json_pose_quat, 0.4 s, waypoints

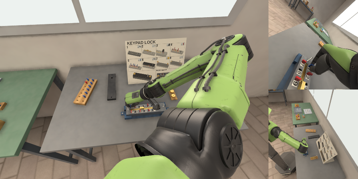R 357 -286 58, 20 -3 -98, 70 71 12, 0, tips 15 39 124, 16 56 126, 7 45 65, -10 42 57. Base. Head -46 52. Camera 102 -54 647, 43 -45 -78, -72 -70 0
{"arm": {"position": [0.357, -0.286, 0.058], "rotation": [0.097, 0.382, 0.919, 0.025], "gripper": 0.000, "thumb": [0.015, 0.039, 0.124], "index": [0.016, 0.056, 0.126], "middle": [0.007, 0.045, 0.065], "ring": [-0.010, 0.042, 0.057]}, "base": [0.000, 0.000, 0.000], "head": [-0.799, 0.900]}

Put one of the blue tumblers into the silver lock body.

{"arm": {"position": [0.357, -0.287, 0.057], "rotation": [0.093, 0.383, 0.919, 0.026], "gripper": 0.005, "thumb": [0.015, 0.032, 0.124], "index": [0.016, 0.058, 0.125], "middle": [0.007, 0.045, 0.064]}, "base": [0.000, 0.000, 0.001]}
